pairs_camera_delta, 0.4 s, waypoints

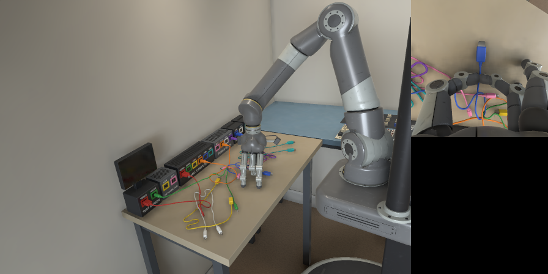R 205 143 1227, 10 93 34, -32 35 -88, 0, tips 0 -11 158, 30 97 175, 0 7 160, -30 96 176. Base. Camera 653, -13 -91 -40

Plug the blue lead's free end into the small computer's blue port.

position x=+14 y=+4 z=-4 rotation rx=+0.7 ry=-0.2 rz=-0.5 thumb thumb_x=+0 thumb_y=+9 thumb_z=-6 index index_x=+0 index_y=-2 index_z=+1 middle middle_x=+0 middle_y=-14 middle_z=-9 ring ring_x=+0 ring_y=-1 ring_z=+1 | base forward=+0 left=+0 turn_left=+0.0
